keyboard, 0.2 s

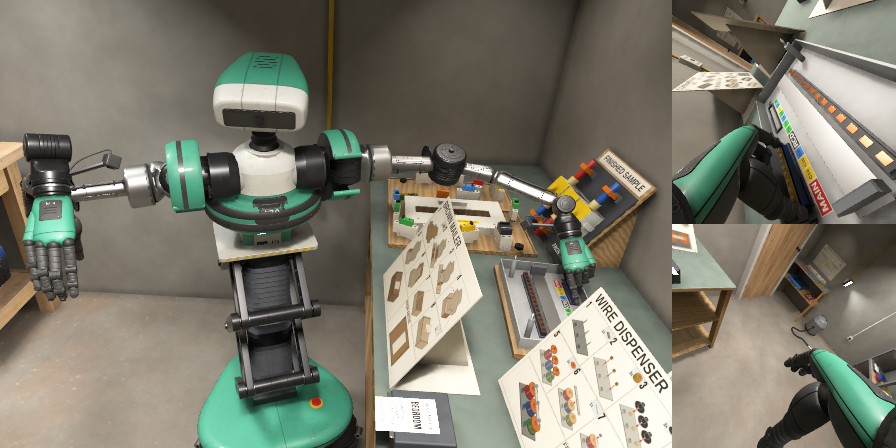R -449 516 720, 0 100 0, 29 0 -96, 96, tips 15 -12 123, 21 106 124, 4 106 125, -13 107 122, -28 104 102. L 653 783 1067, 29 96 -6, 15 1 99, 59, tips 15 4 124, 16 -96 127, 7 -45 63, -10 -43 56, -22 -42 51. Base. Camera 826, 1 49 87, 100 -3 0

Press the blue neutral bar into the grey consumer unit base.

L> thumb 0 13 -2 index 0 -12 -2
